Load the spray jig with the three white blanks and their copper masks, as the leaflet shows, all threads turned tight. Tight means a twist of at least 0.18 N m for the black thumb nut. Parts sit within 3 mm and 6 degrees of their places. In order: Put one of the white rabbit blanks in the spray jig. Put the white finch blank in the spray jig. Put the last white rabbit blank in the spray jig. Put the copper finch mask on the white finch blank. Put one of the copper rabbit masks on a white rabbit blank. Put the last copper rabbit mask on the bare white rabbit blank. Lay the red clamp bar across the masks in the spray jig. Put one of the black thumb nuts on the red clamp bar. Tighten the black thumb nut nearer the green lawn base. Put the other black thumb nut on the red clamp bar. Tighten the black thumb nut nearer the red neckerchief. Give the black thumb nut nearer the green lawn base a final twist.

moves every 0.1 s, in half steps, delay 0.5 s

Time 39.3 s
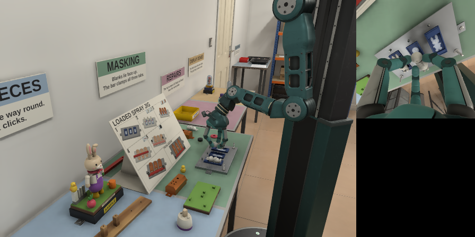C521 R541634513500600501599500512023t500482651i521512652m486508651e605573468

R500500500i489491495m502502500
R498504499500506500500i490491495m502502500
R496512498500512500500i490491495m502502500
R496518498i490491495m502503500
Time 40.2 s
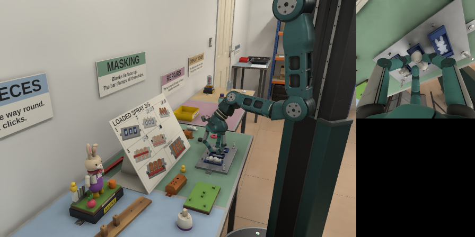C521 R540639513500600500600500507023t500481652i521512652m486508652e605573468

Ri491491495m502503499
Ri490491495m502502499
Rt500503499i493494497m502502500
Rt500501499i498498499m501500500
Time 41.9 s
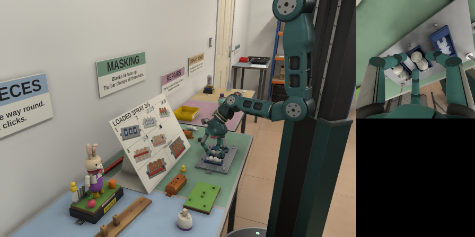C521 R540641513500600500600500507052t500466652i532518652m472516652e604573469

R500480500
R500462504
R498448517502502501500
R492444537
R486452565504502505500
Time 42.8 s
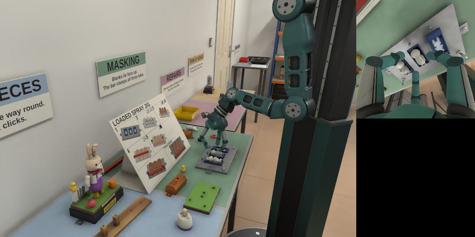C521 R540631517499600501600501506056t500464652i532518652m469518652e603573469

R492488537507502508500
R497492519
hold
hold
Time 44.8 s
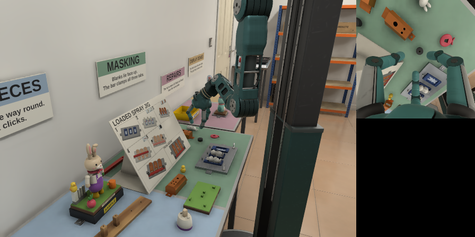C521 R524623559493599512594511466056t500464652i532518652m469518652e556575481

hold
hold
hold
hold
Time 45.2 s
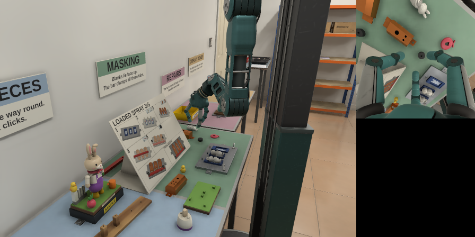C521 R523623561493599512592511463056t500464652i532518652m469518652e552575482

hold
R500504522496494498500 B500500500
R494510551491486495500
R487516581487478491500
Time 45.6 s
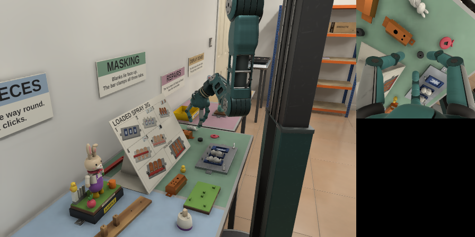C521 R523623561493599513592511463056t500464652i532518652m469518652e552575482

R481520601487472491500
R482522608488470493500
R485522598491474495500
R491520572497480496500
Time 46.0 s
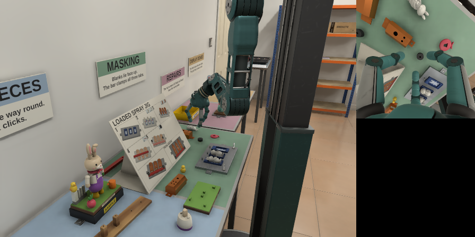C521 R523624566494599509594509467056t500464652i532518652m469518652e551575490

R494516542501488498500
R497510519500494500500
hold
hold
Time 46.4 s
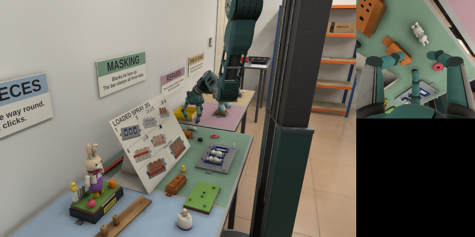C521 R520629587499600500599501486056t500464652i532518652m469518652e547567519

hold
R500518500502502501500t500504500i496498500m504498500
R500536500503504499500
R498546499t500501500i499499500m501500500
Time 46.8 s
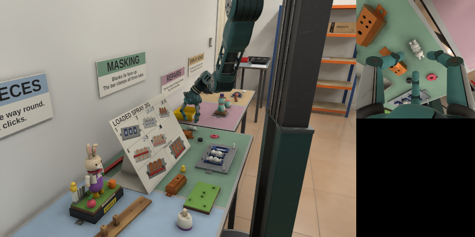C521 R519631593500600499600500493056t500464652i532518652m469518652e546563528

R497548501500502500500t500503500i495497499m504498499
R500544500t500501500i498499500m501499500
R502536501t500502499i497498499m503498499
R500522500t500500501i501500501m499500501
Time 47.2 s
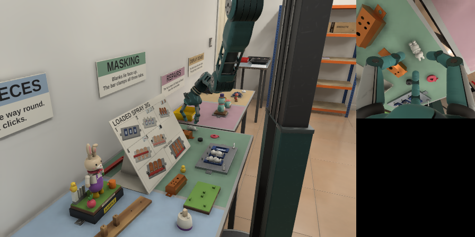C521 R519635593500600500600500491050t500467652i529517652m471516652e546563528

Rt500500501
hold
hold
Rt500503500i497498500m503499500
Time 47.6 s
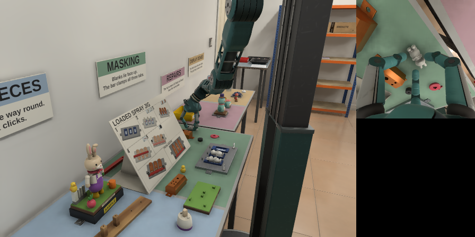C521 R519644593500600500600500490045t500469652i526515652m474515652e545561531

Rt500509500i492495500m507496500
Rt500513500i489493500m511494500
Rt500513500i488493500m511494500
Rt500501499i497498498m501499499
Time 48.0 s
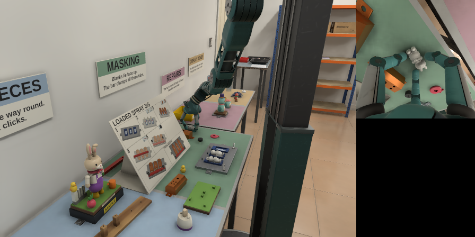C521 R519645593500600500600500490046t500469653i527516653m473516653e545560532

Rt500503497i493496495m503498497
Rt500507495i488493492m507496495
Rt500508496m508496496
hold
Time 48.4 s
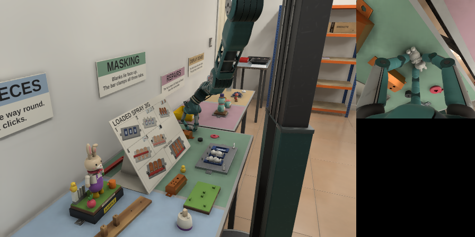C521 R519645593500600500600500490029t500478654i521512655m480511653e545560532

Rm506497497
Ri489493495
Ri489493495
hold
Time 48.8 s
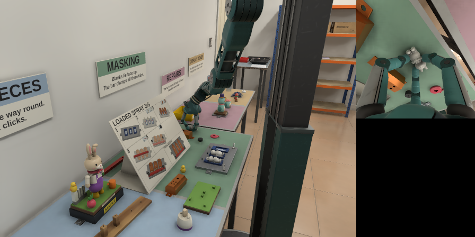C521 R519645593500600500600500490027t500478652i520512652m482510651e545560532

R500496500
R500480500
R500458500i489492495m506497498
R502434496501494498500i489492495m506498498
R505422491505484496500i489492495m506498498
R511438479512460490500i489492495m506498498
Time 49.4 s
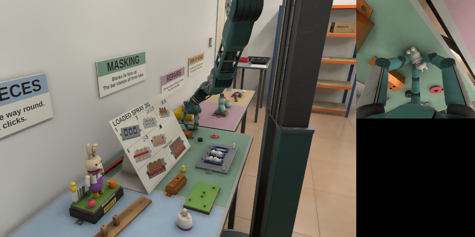C521 R519645593500600500600500490027t500478652i520512652m482510651e545560532

R518466466520434483500i489492495m506498498
R521486457524420481500i489492495m506498498
R521492452525416482500i489491494m506498497
R522496446525418482500i489491494m506498497
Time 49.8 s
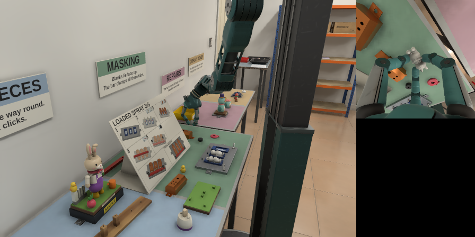C521 R519632593501600502600499495027t500478652i520512652m482510651e546564526

R525496443525418482500i489491495m506498498
R529498441525418482500i489491495m505498498
R531498442526420480500i489491495m505498498
R531498442527420478500i489491494m506498498
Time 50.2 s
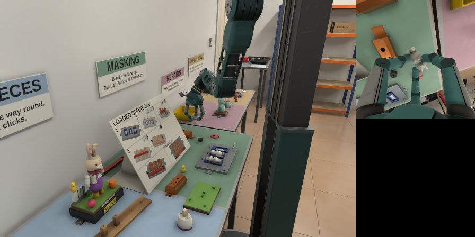C521 R523627585507597522587483546027t500478652i520512652m482510651e546569515

R529496445524418476500i489491494m505498498
R527496444518418474500i489491494m505498498
R528496442515418472500i489491495m505498498
R527496440507418470500i490491495m505498498
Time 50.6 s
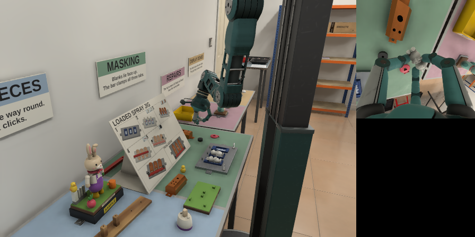C521 R529626573500590543544461581027t500478652i520512652m482510651e549574498

R529494441502418467500i490491495m505499499
R530496439496418464500i489491494m505499498
R529498441491422461500i489491494m505499498
R526502442485422460500i489491494m505499498
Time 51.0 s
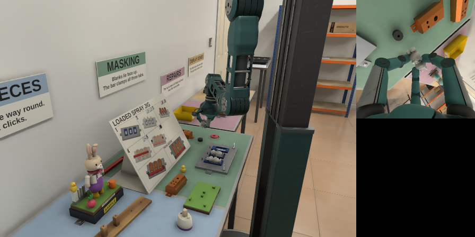C521 R535625561487584553484446582027t500478652i520512652m482510651e553575481

R524508445479424462500i490491495m505499499
R522514446471424465500i490491495m505499499
R520518449469426465500t501508497i490491495m505499499
R519528456470434471500i490491495m505499498
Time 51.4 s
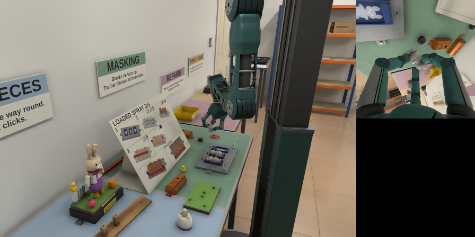C521 R541625548481589540428459556027t500478652i520512652m482511651e555573471

R517536464475448475500i490491495m505499498
R511540479485470485500t501507497i490491495m505499498
R504538493i490491494m505499498
R500526500i490490494m504499498
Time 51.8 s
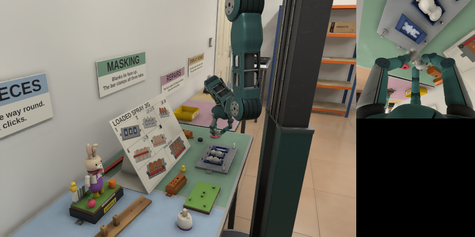C521 R547627535490599514401489512027t500478652i520512652m482511652e558573468

R497508501500500500500i489490494m504499498
R500500500t501508497i490490495m504499499
Rt501508497i490490495m504499499
Rt501508497i490490495m504500499
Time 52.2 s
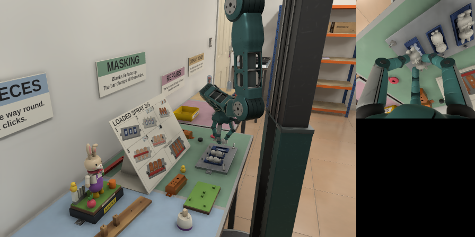C521 R549635530500600500401500487027t500478652i520512652m482511652e560573468

R501504498500502500500i490490494m505499498
R503512499500504500500i490490494m505500498
R503518499500504500500i490490494m504500498
R502520501t501507497i490490495m504500499
R502516501t501508497i490490495m504500499
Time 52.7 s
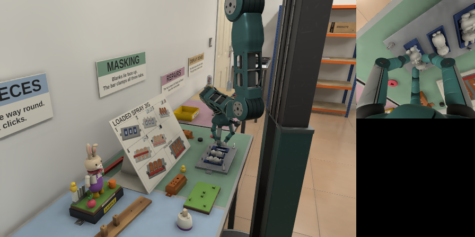C521 R549637530500600500401500487028t500479652i520512652m482511652e560573468

R500512500t501508497i490490495m504500499
Rt501508497i490490495m505500499
Rt501507497i490490495m505500499
Rt501507497i490490495m504500499
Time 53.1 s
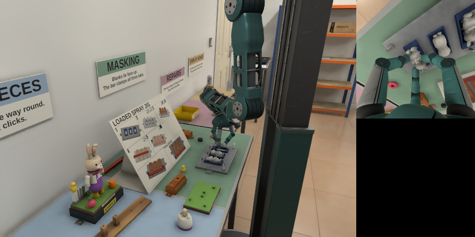C521 R550639530500600500401500489027t500479652i520512652m482511651e559573469

R500500500i490490494m504500498
Rt501506498i492492496m503500499
Rt500502499i497497499m501500500
R500498500t500499500i501500500m499500500
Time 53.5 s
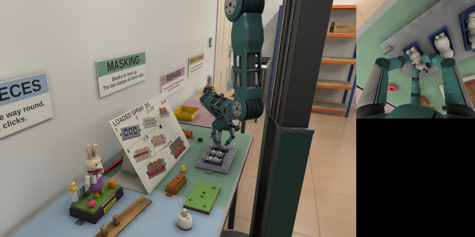C521 R550642530500600500401500489028t500479652i520512652m482511652e559573469

Rt500499500i501501500m499501500
Rt500498500i501501500m498501500
Rt500498500i501501500m497501500
Rt500494500i505503500m495503500
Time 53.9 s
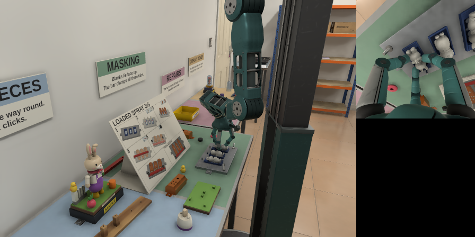C521 R550642530500600500401500490028t500478652i521512652m481511652e559573469

Rt500489500i509505500m490506501
Rt500488500i509505500m489506501
hold
hold
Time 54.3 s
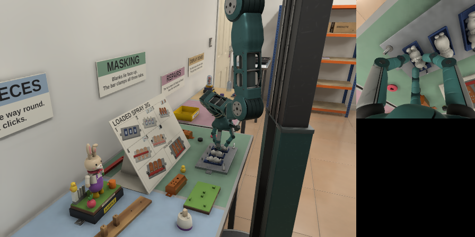C521 R550641530500600500401500490033t500476652i523513653m479512652e559573469

hold
hold
hold
R500496500
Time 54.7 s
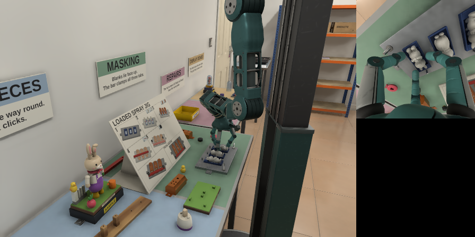C521 R550641530500600500401500490056t500463652i532518653m469518652e559573469

R500478500
R498456504
R483444523499498502500
R466444548501496503500
R446462573502494501500
R430484590500494500500
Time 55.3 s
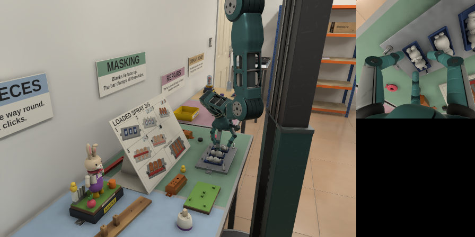C521 R550641530500600500401500490058t500462652i533519653m468519653e559573469

R421498599
R419500598
R419500593502502501500
R419498589504506502500
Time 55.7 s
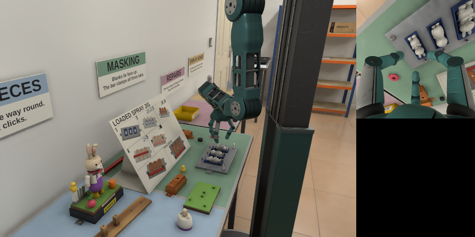C521 R545629537499600501401499488058t500462652i533519653m468519653e556574477

R422498579500510500500
R428502568498514499500
R444508550498514499500
R463512532499510502500
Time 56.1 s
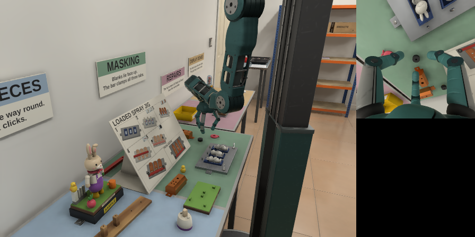C521 R528629557500600500401500486058t500462652i533519653m468519653e543573500

R482510513
R496502503500502500500
R501500498
hold
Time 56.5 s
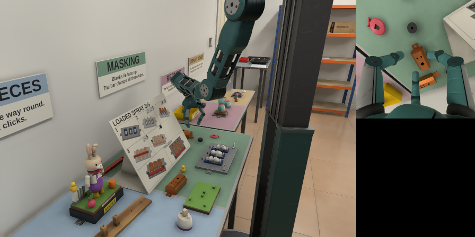C521 R512629574500600500400500494058t500462652i533519653m468519653e530564519

hold
R500518500t500497500i502501500m497502500
R500536500t500492500i507504500m492504500
R501546498t500491500i508505500m492505500
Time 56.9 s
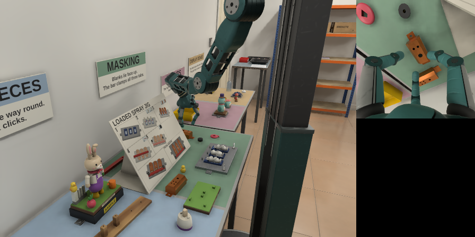C521 R509630576500600500400500497058t500462652i533519653m468519653e527562522

R500546500
R500542500
R500536500
R500522500
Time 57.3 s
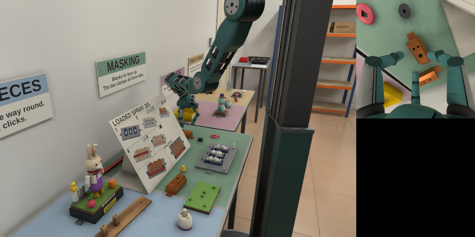C521 R509633576500600500400500497061t500461652i534519653m466520653e527562522

hold
hold
hold
Rt500503500i498499500m502499500
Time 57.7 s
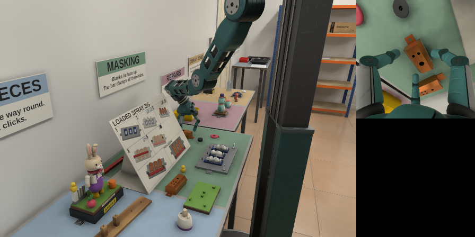C521 R509642576500600500400500497077t500453652i541523653m459523653e525559526

Rt500508500i493496500m507496500
Rt500512500i490494500m510494500
Rt500512500i489494500m511494500
Rt500511500i489494500m511494500
Rt500501499i495497498m503498499
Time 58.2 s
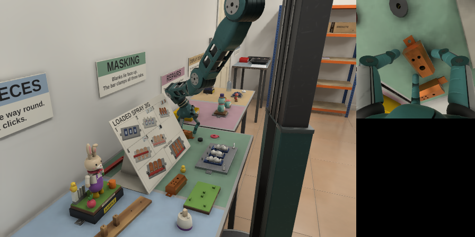C521 R509644576500600500400500497077t500453652i541524653m459524653e524559526

Rt500503498i489494496m506497497
Rt500506497i485491494m510495495
hold
Ri486492495m509496497
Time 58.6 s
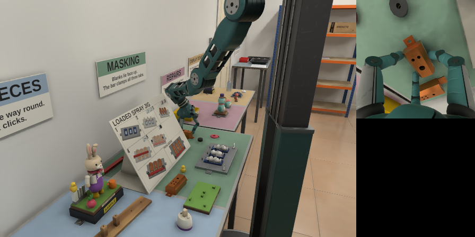C521 R509644576500600500400500497058t500464653i534520653m468518653e524559526

Ri487492496m508497498
Rm508497498
Rm508497498
R500496500m508495497
